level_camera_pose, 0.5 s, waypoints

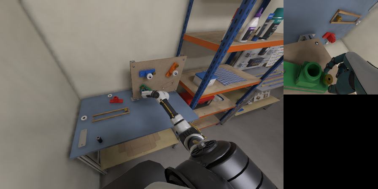R 14 532 659, -30 0 95, -85 46 -27, 10, tips 0 28 125, 30 63 125, 6 44 74, -9 41 66, -21 40 59. Base. Head -30 42. Camera 1544, 0 67 74, 100 0 0
R503633415470500595415546473010t500500500i500500500m500500500r500500500l500500500 B500500500 E500500

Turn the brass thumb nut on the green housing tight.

R503633415470500595415546473000t507510500i495490498r500500499
